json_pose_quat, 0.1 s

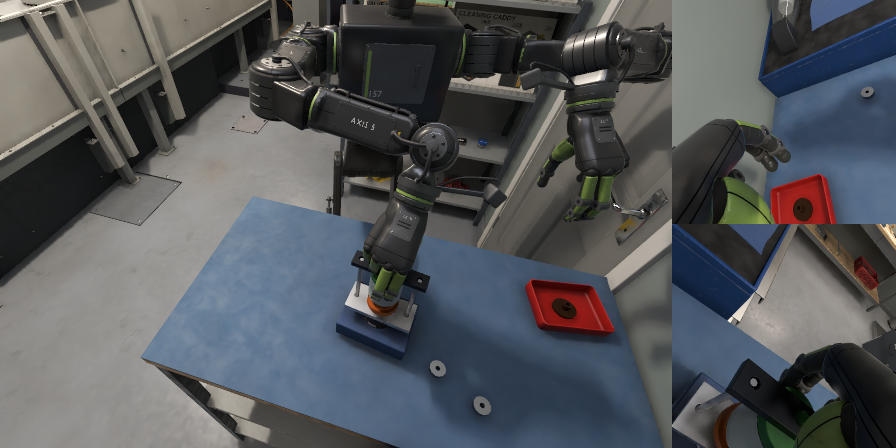R 606 -52 175, -6 -9 -99, 91 -41 -2, 51, tips 15 13 125, 23 78 126, 6 79 125, -10 43 56, -22 42 51. L 500 236 272, 0 1 -100, -99 -16 0, 70, tips 15 -5 125, 24 -89 125, 6 -89 125, -10 -40 66, -21 -39 60. Base. Camera 908 -154 639, -67 2 -74, 0 100 2
{"right": {"position": [0.606, -0.052, 0.175], "rotation": [0.021, 0.837, 0.544, -0.050], "gripper": 0.051, "thumb": [0.015, 0.013, 0.125], "index": [0.023, 0.078, 0.126], "middle": [0.006, 0.079, 0.125], "ring": [-0.010, 0.043, 0.056], "little": [-0.022, 0.042, 0.051]}, "left": {"position": [0.500, 0.236, 0.272], "rotation": [0.003, -0.763, 0.646, 0.003], "gripper": 0.070, "thumb": [0.015, -0.005, 0.125], "index": [0.024, -0.089, 0.125], "middle": [0.006, -0.089, 0.125], "ring": [-0.010, -0.040, 0.066], "little": [-0.021, -0.039, 0.060]}, "base": [0.000, 0.000, 0.000]}

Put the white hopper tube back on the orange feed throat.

{"right": {"position": [0.608, -0.052, 0.176], "gripper": 0.036, "thumb": [0.015, 0.027, 0.123], "index": [0.023, 0.073, 0.125], "middle": [0.006, 0.072, 0.124], "ring": [-0.010, 0.042, 0.056], "little": [-0.021, 0.041, 0.051]}, "left": {"thumb": [0.015, -0.005, 0.124], "index": [0.024, -0.090, 0.125]}}
